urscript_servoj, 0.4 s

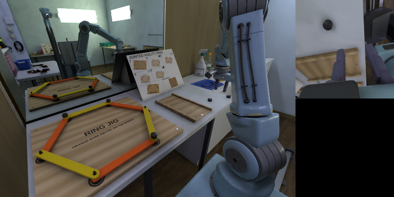R joints 19 19 -40 110 -3 66 5, 330 -336 105, 0 1 -100, -100 0 0, 34. Torso joints 413. Base. Camera 25 400 399, 70 -56 -44, -63 -77 -3
servoj([0.3391, 0.3358, -0.6981, 1.9171, -0.0554, 1.1598, 0.0952])
rq_move(134)
set_torso([0.413])
set_base([0.000, 0.000, 0.0000])

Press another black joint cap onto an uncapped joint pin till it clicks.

servoj([0.5741, 0.5400, -0.6466, 1.6708, 0.0207, 1.2470, -0.1103])
